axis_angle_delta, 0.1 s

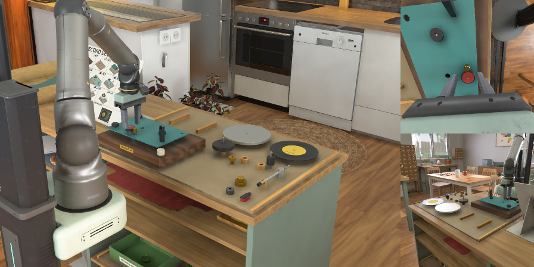R 458 261 109, 0 0 -100, -100 0 0, 48. Base. Camera -681 -1052 784, 70 60 -38, 66 -75 1

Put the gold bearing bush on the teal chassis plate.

position: 1.1 -2.8 2.8; rotation: -0.05 0.06 1.00 0.5
base: 0.0 0.0 0.0
